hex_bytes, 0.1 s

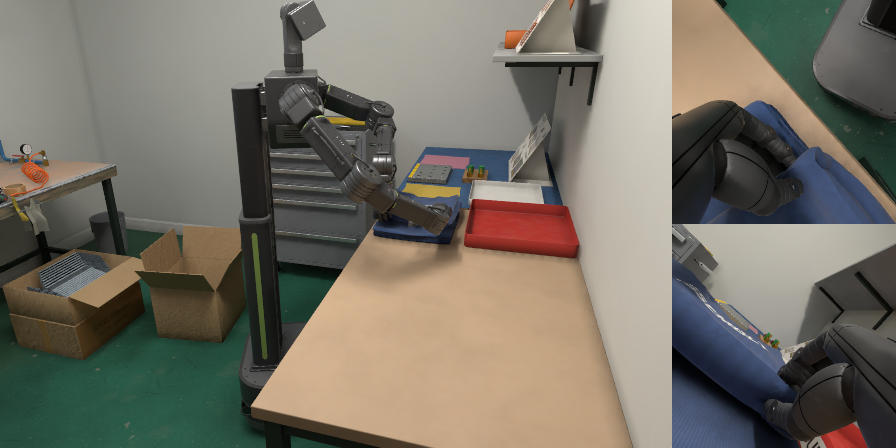R 340 635 1603, 20 77 61, 24 -64 73, 6, tips 14 33 103, 17 52 105, 3 52 105, -11 49 103, -23 49 92. L 150 634 1674, 20 76 62, 24 -65 72, 4, tips 12 -32 104, 18 -49 105, 3 -49 105, -11 -46 103, -24 -46 92. Base. Camera 1496, -1 37 93, 100 2 0

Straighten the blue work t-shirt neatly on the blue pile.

7F67E77EA800800800FFF8008008008008008008008008008008008008008008007F47E87E7800800800FFF800800800800800800800800800800800800800800800800800800
